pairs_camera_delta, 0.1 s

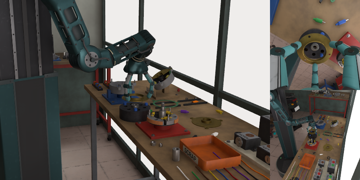R 2 18 1405, -1 97 26, 46 23 -86, 92, tips 0 -53 153, 47 27 152, -48 28 152. Base. Camera 480, 2 -97 -26

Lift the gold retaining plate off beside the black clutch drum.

position x=-1 y=+20 z=+6 rotation rx=+0.4 ry=+0.1 rz=+0.0 grip=-15 thumb thumb_x=+0 thumb_y=+12 thumb_z=-1 index index_x=-23 index_y=-13 index_z=-4 middle middle_x=+22 middle_y=-13 middle_z=-3 | base forward=+0 left=+0 turn_left=+0.0
